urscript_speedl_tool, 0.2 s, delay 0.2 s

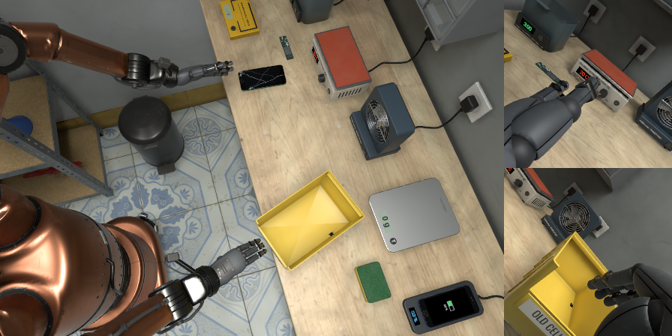R -21 883 55, 32 92 20, 78 -38 49, 81, tips 13 -11 103, 18 89 104, 3 90 105, -10 90 102. L -85 856 485, 80 22 -57, -50 -30 -81, 40, tips 58 -73 72, 29 -123 78, 5 -129 85, -19 -124 78. Camera 1900, 0 96 29, 100 0 0

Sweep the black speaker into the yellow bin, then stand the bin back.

halt
